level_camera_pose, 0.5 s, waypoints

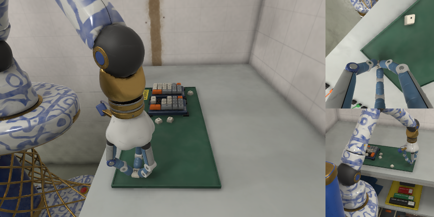R -69 330 279, -1 100 0, 94 1 33, 10, tips 0 -15 147, 7 4 146, -13 8 147. Base. Camera 372, -2 54 84, 100 3 0
R483582320499600500594501533010t500500500i500500500m500500500 B500500500

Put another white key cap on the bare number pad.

R484578329499600500600501495000t500504498i497499498m505496498
